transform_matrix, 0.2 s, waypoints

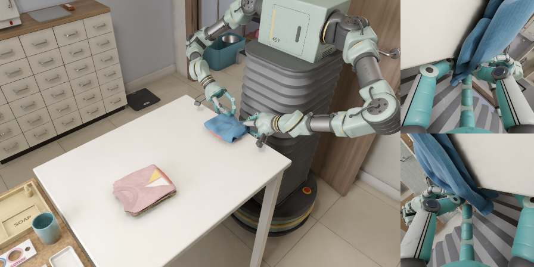R 334 -61 865, 5 86 -50, -88 -20 -43, 43, tips 0 -12 147, 55 32 147, -11 6 147. L 335 34 861, 4 -87 -50, 88 -21 44, 3, tips 0 5 144, 14 -8 147, -6 -5 144. Base. Camera 1125 642 1642, -51 -57 -65, -75 67 0
right matrix: 0.478 -0.877 0.048 0.334 -0.459 -0.203 0.865 -0.061 -0.749 -0.435 -0.500 0.865; gripper: 0.043; thumb: 0.000 -0.012 0.147; index: 0.055 0.032 0.147; middle: -0.011 0.006 0.147
left matrix: 0.481 0.876 0.043 0.335 0.456 -0.208 -0.865 0.034 -0.749 0.435 -0.499 0.861; gripper: 0.003; thumb: 0.000 0.005 0.144; index: 0.014 -0.008 0.147; middle: -0.006 -0.005 0.144
base: 0.000 0.000 0.000

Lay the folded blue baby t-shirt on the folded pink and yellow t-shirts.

right matrix: 0.477 -0.878 0.048 0.335 -0.460 -0.203 0.864 -0.052 -0.749 -0.434 -0.501 0.862; gripper: 0.042; middle: -0.011 0.005 0.147
left matrix: 0.480 0.876 0.043 0.335 0.455 -0.207 -0.866 0.033 -0.750 0.435 -0.498 0.862; gripper: 0.000; thumb: 0.000 -0.002 0.140; index: 0.001 0.000 0.140; middle: 0.002 0.001 0.139
